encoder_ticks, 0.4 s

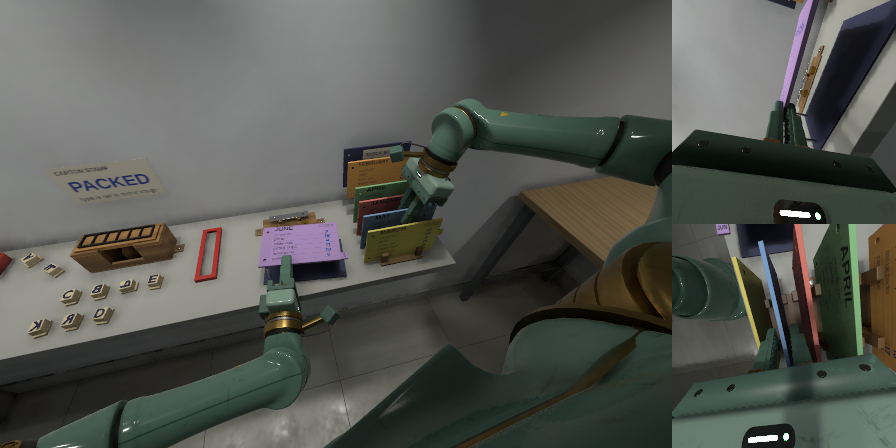R joints 97 88 -98 113 -105 84 -73, 396 -406 116, 11 27 -96, 94 -34 1, 18. L joints 57 6 -105 96 108 87 -13, 453 -131 72, 89 -46 0, -1 -2 -100, 4. Torso joints 336. Base. Head -33 46. Camera 134 -45 513, 58 -38 -72, -55 -83 0
3155,3054,935,3329,855,3006,1219,18,2692,2112,852,3141,3279,3037,1903,4,336,0,0,2048,1667,2569

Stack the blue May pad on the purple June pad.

3155,3053,936,3325,859,3012,1215,18,2697,2101,840,3122,3277,3053,1901,0,336,0,0,2048,1668,2569
